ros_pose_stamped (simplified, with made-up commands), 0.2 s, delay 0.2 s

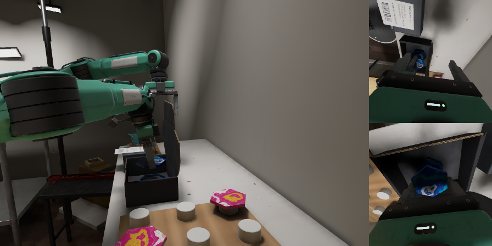R 649 21 96, 14 1 -99, 1 100 1, 85. L 714 179 227, 0 -21 -98, 100 -2 0, 104. Base. Camera 593 -729 345, 22 96 -17, 97 -23 -3
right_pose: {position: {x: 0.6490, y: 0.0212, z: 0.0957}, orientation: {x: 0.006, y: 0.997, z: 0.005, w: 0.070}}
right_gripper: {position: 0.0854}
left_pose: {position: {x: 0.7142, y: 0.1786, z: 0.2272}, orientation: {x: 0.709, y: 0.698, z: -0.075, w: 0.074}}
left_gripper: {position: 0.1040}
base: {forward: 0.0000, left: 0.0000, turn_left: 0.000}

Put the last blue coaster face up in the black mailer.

right_pose: {position: {x: 0.6522, y: 0.0216, z: 0.0458}, orientation: {x: 0.010, y: 0.997, z: 0.005, w: 0.075}}
right_gripper: {position: 0.0759}
left_pose: {position: {x: 0.7147, y: 0.1785, z: 0.2270}, orientation: {x: 0.709, y: 0.698, z: -0.075, w: 0.073}}
base: {forward: 0.0000, left: -0.0001, turn_left: 0.000}
